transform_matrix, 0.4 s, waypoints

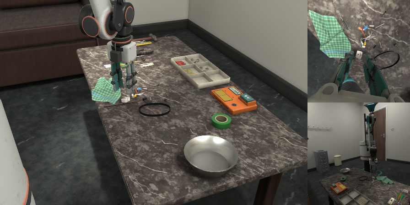R 457 -452 493, 0 0 -100, -74 -68 0, 40. Camera -438 -238 1000, 79 -29 -54, -35 -94 -1
matrix: 0.678 -0.735 -0.001 0.457 -0.735 -0.678 0.002 -0.452 -0.002 -0.001 -1.000 0.493; gripper: 0.040

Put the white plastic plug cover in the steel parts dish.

matrix: 0.675 -0.738 -0.002 0.458 -0.738 -0.675 0.003 -0.453 -0.003 -0.001 -1.000 0.490
